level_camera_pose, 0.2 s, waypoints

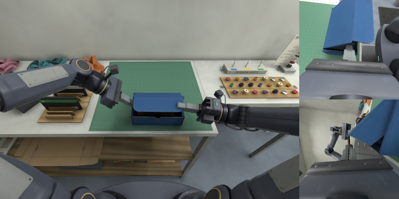R 112 410 323, -98 -4 17, -1 98 20, 2. L -70 444 366, 71 71 1, 1 0 -100, 0. Base. Head 0 49. Camera 1378, 0 75 66, 100 0 0
R528603331402496517499598520002 L482611341571571501501500400000 B500500500 E500500

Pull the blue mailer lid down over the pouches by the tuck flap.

R528604330401495516499596527000 L480608341568573504502505400022
